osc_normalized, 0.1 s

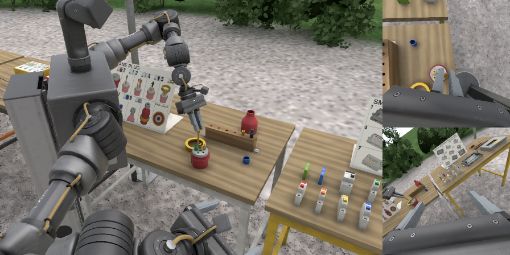R 279 -586 1196, 81 40 -42, 33 -91 -25, 110. L 434 -1 1055, 17 -44 -88, -93 -37 0, 12. Base. Camera 67 -942 1684, 29 80 -53, 94 -34 0

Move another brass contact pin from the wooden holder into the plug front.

[0.000, 0.000, 0.000, 0.000, 0.000, 0.000, -1.00, 0.001, 0.002, -0.023, 0.000, 0.000, 0.000, 0.83, 0.000, 0.000, 0.000]
